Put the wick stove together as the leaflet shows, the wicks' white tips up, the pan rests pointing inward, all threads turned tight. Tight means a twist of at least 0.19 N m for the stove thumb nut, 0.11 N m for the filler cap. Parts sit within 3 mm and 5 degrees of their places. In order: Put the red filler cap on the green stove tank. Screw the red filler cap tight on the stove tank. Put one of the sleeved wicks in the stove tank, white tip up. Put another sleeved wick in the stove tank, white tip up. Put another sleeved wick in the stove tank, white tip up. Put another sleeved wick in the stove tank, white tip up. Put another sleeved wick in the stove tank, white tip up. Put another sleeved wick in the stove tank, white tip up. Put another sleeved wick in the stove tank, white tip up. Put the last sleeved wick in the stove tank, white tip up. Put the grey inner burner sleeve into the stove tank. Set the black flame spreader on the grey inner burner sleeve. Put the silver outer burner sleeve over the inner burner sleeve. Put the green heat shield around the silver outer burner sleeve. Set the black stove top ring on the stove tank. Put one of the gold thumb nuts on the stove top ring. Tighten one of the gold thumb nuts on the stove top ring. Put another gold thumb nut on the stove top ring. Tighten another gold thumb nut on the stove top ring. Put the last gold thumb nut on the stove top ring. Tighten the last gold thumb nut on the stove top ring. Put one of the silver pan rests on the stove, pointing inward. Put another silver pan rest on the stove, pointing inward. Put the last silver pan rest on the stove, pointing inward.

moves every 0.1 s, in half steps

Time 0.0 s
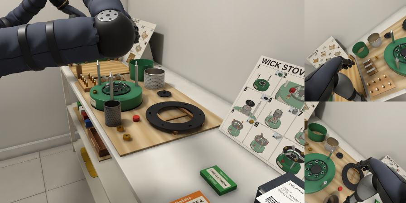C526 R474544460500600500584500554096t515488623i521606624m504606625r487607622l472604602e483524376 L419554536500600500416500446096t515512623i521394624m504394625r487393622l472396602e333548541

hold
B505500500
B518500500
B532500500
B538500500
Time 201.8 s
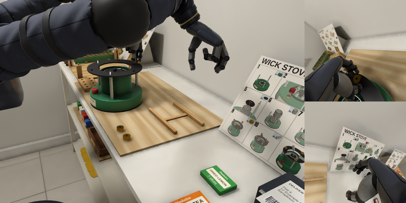C526 R543555425500600501599500488056t515511624i524582625m506582626r490540566l479539560e491512351 L486574506501600501486501401028t514475624i524432625m506431625r490459566l479461559e412507521

L500502500499400502500e560512430
L498500499499408502500
L500500497499444502500
L498500499499480502500
hold
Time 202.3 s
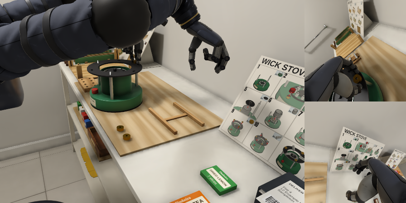C526 R544555425500600501599500488056t515511624i524582625m506582626r490540566l479539560e491512351 L486574506500600500540500408028t514475624i524432625m506431625r490459566l479461559e422511509

hold
L501500498500502500500t501497500i500503500m500503500
L503500500500504500500t501496500i500504500m500504500
L500500500500504500500m500504500
L499500502500504500500t500497500i500504500m500504500
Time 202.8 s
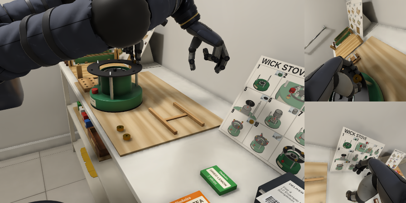C526 R543555425500600501599500488056t515511624i524582625m506582626r490540566l479539560e491512351 L486574506500600500538500407021t515472624i524435625m506435625r490459566l479461559e422511510

Lt500497500i500504500m500504500
L500500500500510500500t500502500m500499500
L500500500500548500500t500496499i499500500m500501499e476478524
L498500499500586500500t501490497i499502499m500504498r500500497l500500498
L496498499500602500500t501488497i499505498m500506498
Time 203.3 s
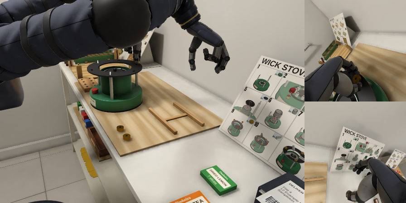C526 R544555424500600501599500488056t515511624i524582625m506582626r490540566l479539560e491512351 L486574506500600500494500400019t517470624i524436625m506436625r490459564l479461558e417507515

L497498500500606500500t500488497i499506498m500506498r500500497l501500497e433482567
L497498500500608500500t499489497r500500497
L497498500498608499500t498488497i499507498m500506498l501499498e423504569
L497498500498608499500r499500497l500500498
L497498500498606499500l500500498
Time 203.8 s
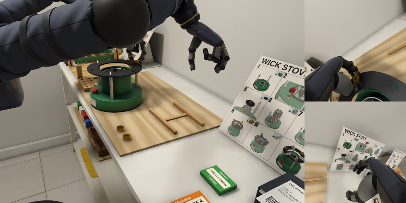C526 R543555425500600501599500488056t515511624i524582625m506582626r490540566l479539560e491512351 L486574506500600500412500453018t516469624i524437625m506436625r490460560l479460555e398507533

L498498503498594499500r500499497l500500498e447530545
L498498503500582497500
L499500502500576497500m500508497r500499498l500499498
L500500503498574499500
L500498503499574502500
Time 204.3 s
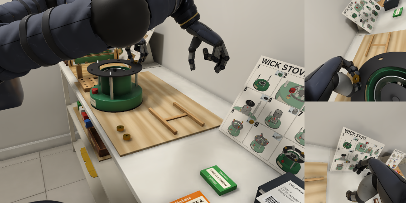C526 R543555425500600501599500488056t515511624i524582625m506582626r490540566l479539560e491512351 L486574506500600500404500528018t515469624i524438625m507436625r490459557l478459552e388517542

L500500503500576500500i499506498r500499499l500499499
L500500503500580500500
L500500503500584500500
L500500503499592502500
L500500503499602502500
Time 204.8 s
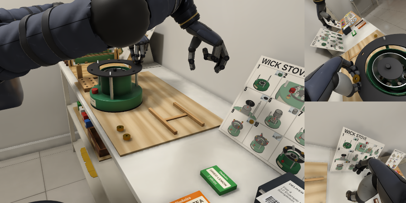C526 R543555425500600501599500488056t515511624i524582625m506582626r490540566l479539560e491512351 L486574506500600500454500589018t515469624i524437625m507436625r490458556l478458551e398530539

L502500501499608502500e594512429
L502500501500606500500
L500498500500570500500
L498498499500528503500
hold
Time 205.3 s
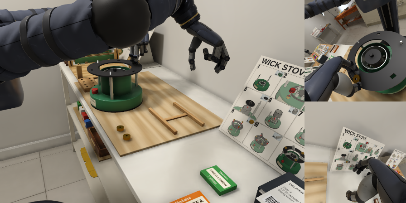C526 R543555425500600501599500488056t515511624i524582625m506582626r490540566l479539560e491512351 L486574506500600499515501599018t516470624i524438625m507437625r490458556l478458551e416532524

Lt499490497i499504499m499506498r499499499
Lt499492498i499503499m499505498
hold
Lt500495499i500502500m500503499
L501500498500498500500t500499500i500501500m500501500
L501500498500480500500t500501500i500499500m500499500
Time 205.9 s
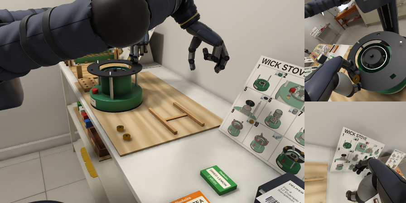C526 R543555425500600501599500488056t515511624i524582625m506582626r490540566l479539560e491512351 L486574506499600499514501599019t515471624i524437625m506436625r490457555l478458551e417532524

L500500500500440500500t500502500i500497500m500497500e439498559
L497500500501408498500t500503500i500496500m500496500
L494500501500396500500
L496498499498396499500i500498500m500498500r500501501l500500501e413476556
L500498497500404497500i500498500r500501502l500501504e428452537
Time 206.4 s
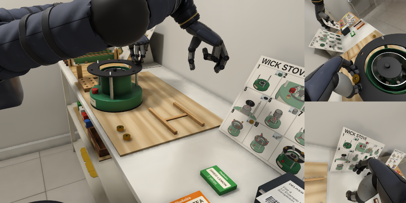C526 R543555425500600501599500488056t515511624i524582625m506582626r490540566l479539560e491512351 L485574506499600500440499580027t515475625i524433625m506432625r490457556l478458551e397529540

L500498497500412497500r500502506l500501503
L500498497498418499500r500501504l501502505e465438506
L498500499498424499500r501502504l500500503
L498500499498426499500r500502503l501500502
L500500497500426500500r500501503l501500502
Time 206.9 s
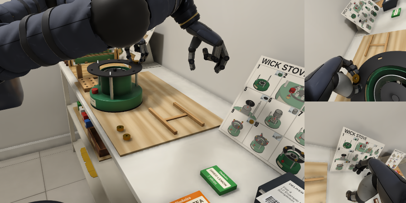C526 R543555425500600501599500488056t515511624i524582625m506582626r490540566l479539560e491512351 L485574506500600500401500516028t515475625i524432625m506432625r490461562l478460557e388513541

L501498498500424500500e518478484
L501498498500420500500r500500502e528496484
L503500500500408500500r500499501l500501501
L503500500500398500500r500499501
L503500500500394500500r500499501e574478438
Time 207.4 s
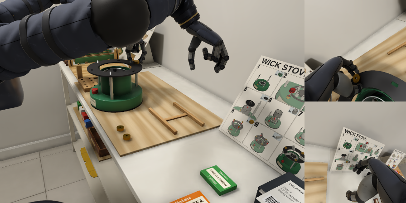C526 R543555425500600501599500488056t515511624i524582625m506582626r490540566l479539560e491512351 L486574506501600500421500439028t515475625i524432625m506431625r490460565l478461559e398508533

L503500500502392501500
L500500500502392501500
L500500500499392502500e572510427
L500500500499392502500e566508422
L498500499500402503500
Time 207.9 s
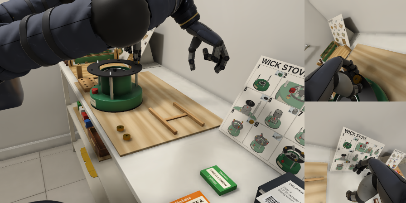C526 R543555425500600501599500488056t515511624i524582625m506582626r490540566l479539560e491512351 L486574506501600500511500401028t515475625i524432625m506431625r490460566l478461559e418508515

L500500497500442503500
hold
hold
hold
Lt500494500i500504500m500505500
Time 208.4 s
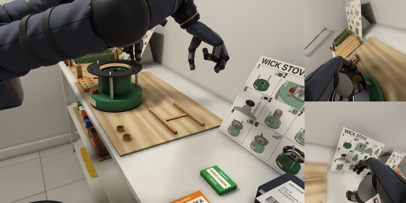C526 R543554425500600501599500488056t515511624i524582625m506582626r490540566l479539560e491512351 L486574506500600501535501406028t515475625i524432625m506431625r490460566l478461559e422511510

L500500500500502500500
L500500500500504500500t500495500i500504500m500505500
Lt499500500m500505500
L500500500500502500500t500495499m500502499
L500500500500510500500t501489497i499504499m500504498r500500497l501499498
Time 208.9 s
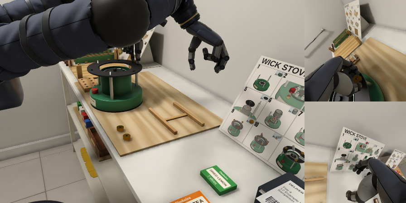C526 R543555425500600501599500488056t515511624i524582625m506582626r490540566l479539560e491512351 L486574506500600501533501406020t515471625i524435625m506437626r490460566l478461559e422511510

L500500500500546500500t501484495i499506498m500505497e475480526
L499500502500584500500t501486495r500500497l501499497
L497500500498602499500t501486496i499507498m500507497r500500497e438474563
L499498502498604499500l500500498
L499498502500604500500r500500497l500500498
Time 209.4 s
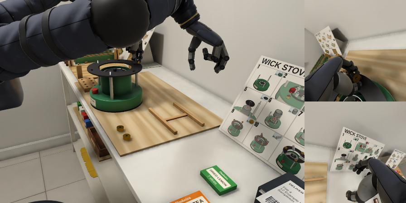C526 R543555425500600501599500488056t515511624i524582625m506582626r490540566l479539560e491512351 L486574506500600500461500408017t516469624i524436625m506437625r490460561l479460555e409505523

L500500500500604500500t500486496l500500498e427506567
L498500499500604500500r500499497l500499498
L497498500498602499500
L500500500498592499500r500499498l500499498e450520537
L500500500500580500500
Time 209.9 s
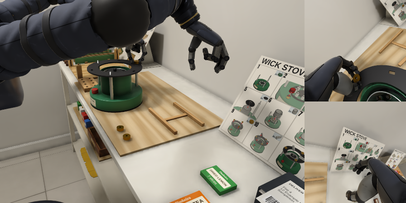C526 R543555425500600501599500488056t515511624i524582625m506582626r490540566l479539560e491512351 L486575506500600500402500478017t516468624i524436625m506437625r490459558l478459552e391510538

L500498500500574500500
L500498500498574499500t499487496r499499499
L500498500498574499500e499562517
L500498500500574500500e511582511
L500500500500580500500
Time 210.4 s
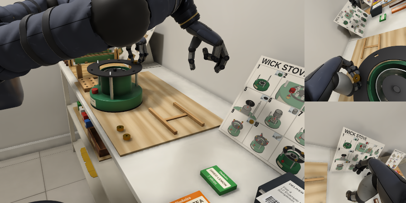C526 R543555425500600501599500488056t515511624i524582625m506582626r490540566l479539560e491512351 L486574506500600499411500546017t516468624i524436625m506437625r490458556l478459551e390525543

L500500500500586500500
L500500500500594500500
L500500500500602500500
L500500500501606498500
L498500499501600498500e592494422
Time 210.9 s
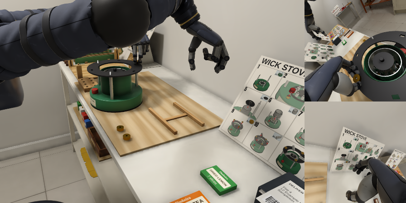C526 R543555425500600501599500488056t515511624i524582625m506582626r490540566l479539560e491512351 L486574507500600499482501598017t516468624i524436625m506437625r490458556l478459551e408535532

L498500499502566501500
L498498499
hold
L497498500503500500500
Lt500488497i499505499m500505499r500499499
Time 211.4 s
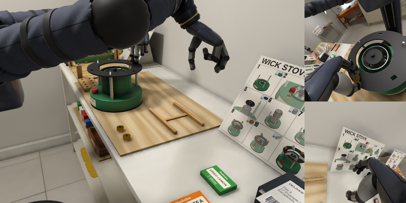C526 R543555425500600501599500488056t515511624i524582625m506582626r490540566l479539560e491512351 L486574506500600498511502599017t515469624i524437625m506437625r490458556l478459551e416533525

Lt500496499i500502500m500502500
L497500500503492500500t500501500i500499500m500499500r500501500
L497500500503458500500t500502500i500498500m500498500r500501500
L497500500502422501500t500502500i500496500m500497500
L496500502500404500500t501503500i500496500m500496500e408494572
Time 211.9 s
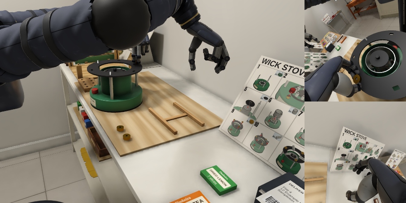C526 R544555424500600501599500488056t515511624i524582625m506582626r490540566l479539560e491513351 L486574506499600500490500599022t514472625i524435625m505436625r490458556l478459551e408534532

L497500500500398497500i500498500
L497498498500402497500t500502500r500500501
L500498497498408499500e437454529
L500500497498416499500l500500501
L498500499500422497500i500499500r500502503e473440502
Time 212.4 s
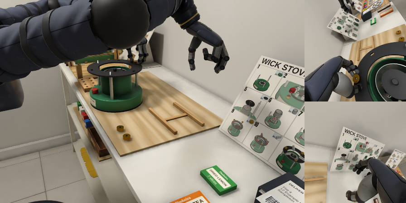C526 R543555425500600501599500488056t515511624i524582625m506582626r490540566l479539560e491513351 L485574506500600500412500547028t515475625i524432625m505432625r490459557l478459552e390525543

L498498499498424499500m501499500r500501506l501502505
L500498497498424499500l501502505
L500500497500422500500i499500500l500501502e515442474
L501500498500418500500r500500502l500500502
L503498500500410500500r500500502e545458459
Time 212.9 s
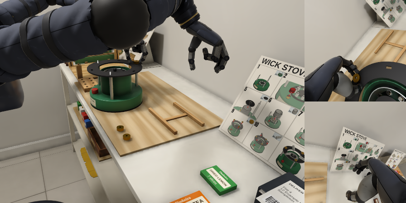C526 R543555425500600501599500488056t515511624i524582625m506582626r490540566l479539560e491513351 L485575506501600500403500476029t515475625i524432625m506431625r490460563l478460556e391510538

L503500500500402500500r500500502
L503500500500398500500l500500502e568474439
L503500500499398502500r500500501
L501500498500398503500r500500501
L501500498500398503500e571504429
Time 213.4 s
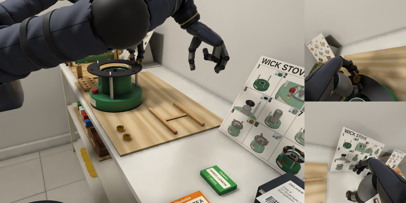C526 R543555425500600501599500488056t515511624i524582625m506582626r490540566l479539560e491513351 L486574506501600500462501407029t515475625i523432625m506431625r490460566l478461559e408505523

L501502498499398502500
L498500499499414502500
L498502499500454503500
L498500499
hold
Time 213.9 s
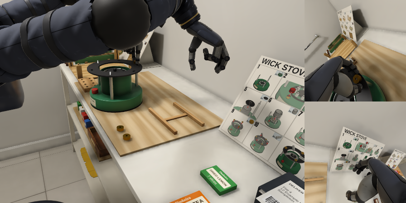C526 R544555425500600501599500488056t515511624i524582625m506582626r490540566l479539560e491513351 L486574506500600501521501402029t515475625i523432625m506431625r490460566l478461559e419508512

L498500499
Lt500494500i500504500m500505500
L500502500500502500500
L500500500t500494500i500505500m500505500
L499498502500504500500t500500499i500505500m500505500
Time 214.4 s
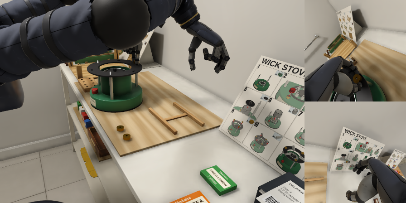C526 R543555425500600501599500488056t515511624i524582625m506582626r490540566l479539560e491513351 L486574506500600501519501402021t515471625i524435625m506435626r490460566l478461559e419508512

Lt500495499i500501500m500502499
L500500500500502500500t501484495i499505498m499506497r500500498l501500498
L500500500500518500500t503473491i498510496m499510495r500500497
L500500500500554500500t503470488i498513495m499512494r500500497l501500497e468480531
L499498502498584499500m500512494r500500497
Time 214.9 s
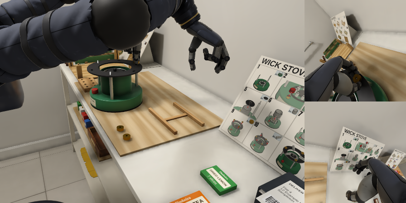C526 R544555424500600501599500488056t515511624i524582625m506582626r490540566l479539560e491512351 L486575506500600501499501400017t515468624i523436625m506437625r490460563l479461557e416506515

L499498502498594499500t503473489i499514495m500512495r500500497l501500498
L500498500500594500500t503476491i499513496m500511496r500500497l500500498e435492561
L500498500500596500500t503473489i498514495m500512495r500500497l500500498
L500498500500596500500l500500498e433512559
L500498500498596499500t503474490i498513496m500511495r500499497l500499498
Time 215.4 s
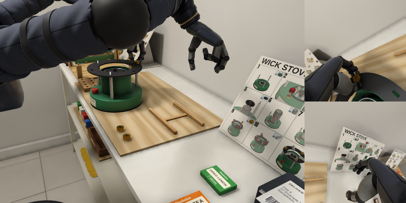C526 R543555425500600501599500488056t515511624i524582625m506582626r490540566l479539560e491513351 L486575506500600500421500439016t515468624i524436625m506438625r490460559l479460554e398506531

L500498497498592499500t502481494i498510497m499508497l500499498
L500498497498584499500e459530536
L500500497498580499500t501480493r500499499l500499499
L500498497501576498500t500481494l500499499
L500498497501574498500t500480493r499499499e495560519
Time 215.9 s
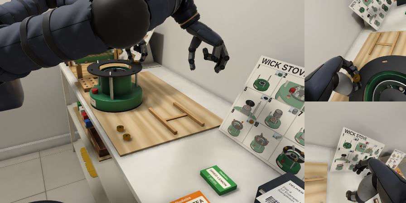C526 R543555425500600501599500488056t515511624i524582625m506582626r490540566l479539560e491512351 L486575506500600500401500513017t517468624i523435625m505438625r490459557l478459551e388515541

L500498497500576500500t500476491i499514496m500510496r499498499e509584515
L498498499500582500500t499473489i499515495m501510495e528598504
L497500498500588500500t497473489
L498500496500592500500t495475490
L497500495500590503500t494476490m500509496
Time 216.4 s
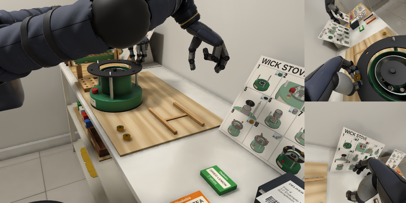C526 R544555425500600501599500488056t515511624i524582625m506582626r490540566l479539560e491512351 L486575507501600500438501579014t521467624i524435625m506440624r490457556l478458551e396535540

L495498493499560502500
Lt492476491m500507497
L492498494502506501500t490476490m501506497
hold
L492498494502510501500t488479491m501505497
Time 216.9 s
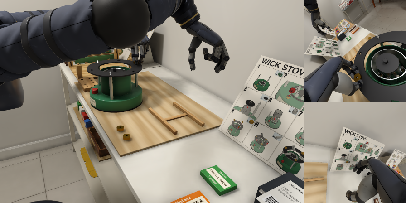C526 R544555425500600501599500488056t515511624i524582625m506582626r490540566l479539560e491512351 L487575507501600499460502592014t522467624i524435625m505441624r490457556l478458551e402536537

L494498495503542502500t487479491
L494498495503570502500i498515495m501505498
L494498495500554503500t487479491
Lt490477490i497518494m502506497
Lt504483494i497518494m501503499
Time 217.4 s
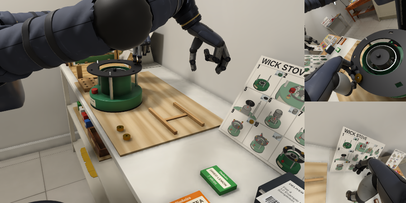C526 R544555424500600501599501488056t515511624i524582625m506582626r490540566l479539560e491512351 L487575506500600498494502600004t505460620i525437625m505445623r490457556l478458551e412537529

Lt513488497i498511497m500503499
Lt511498501i499506498m499503499
Lt510501503i499504499m500502499
Lt509503503i499504499
Lt508507504i499502500m500500499r500500501l500500501
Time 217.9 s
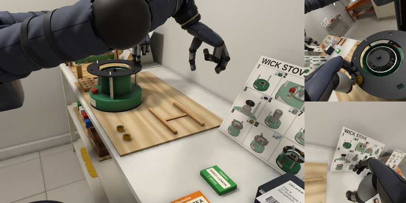C526 R544555424500600501599500488056t515511624i524582625m506582626r490540566l479539560e491512351 L487574505501600498495502600000t506450618i524441625m507442625r490457556l478458551e412536529

Lt506518505i500493500m500492500r500501502l501502503
L491500508503500502500t506529506i501485501m500485501r501504506l501503505
L491498508t506531506i500484501m500485501r500502505l501501504
L491490508t511531505r500501504l500500503
L495474503t511523502r500500502l500500502e498478499
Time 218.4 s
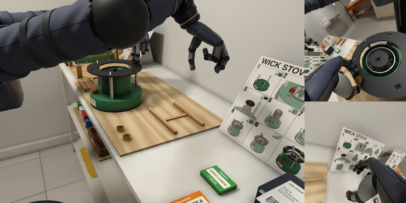C526 R543555425500600501599500488056t515511624i524582625m506582626r490540566l479539560e491512351 L486572506500600499495501600040t512480624i524425626m507425626r490460562l478460556e411536529

L499462479502486501500t504506501r500500502l500500502
L498464445502468501500t499497500r500500502
R498498496 L497480416502452501500t498493500r500500502l501500502
R498498499 L495498402500442500500r500500502
L495516397500438500500e471484521
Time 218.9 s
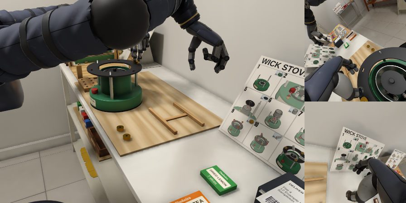C526 R543554424500600501599500488056t515511624i524582625m506582626r490540566l479539560e491513350 L486566490499600500463500593044t515483625i523424626m507424626r490460565l479461559e406532534

L495524397500436500500
R500500500 L496528398500438497500
L497530401500442497500
L495532402498444499500
L496534405498444499500
